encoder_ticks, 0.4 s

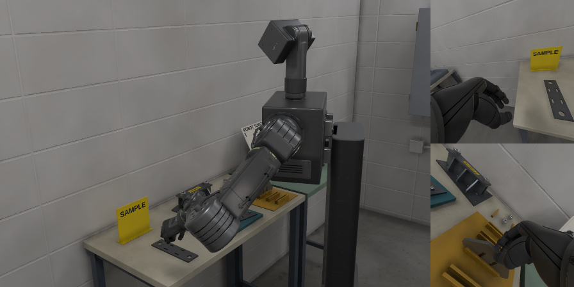R joints -36 39 39 77 70 -37 -27, 255 -643 81, 4 -2 -100, 92 -39 5, 1, tips 13 30 104, 20 45 105, 4 44 106, -8 34 52, -18 33 47. L joints 39 65 -81 132 8 -53 108, 401 152 190, 7 -44 -89, -98 -19 1, 14, tips 13 -26 104, 20 -52 105, 5 -52 105, -9 -33 56, -18 -33 50. Torso joints 936. Base. Camera -82 1283 870, 28 -92 -29, -96 -28 -3
1636,2493,2492,2929,2850,1629,1739,1,13,30,104,20,45,105,4,44,106,-8,34,52,-18,33,47,2494,2792,1128,3546,2138,1449,3278,14,13,-26,104,20,-52,105,5,-52,105,-9,-33,56,-18,-33,50,936,0,0,2048

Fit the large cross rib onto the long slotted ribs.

1584,2506,2532,2996,2835,1601,1802,0,14,44,99,19,39,103,5,35,102,-8,34,49,-18,34,44,2493,2791,1128,3544,2136,1450,3279,14,13,-26,104,20,-53,105,5,-52,105,-9,-33,56,-17,-33,50,937,0,0,2048
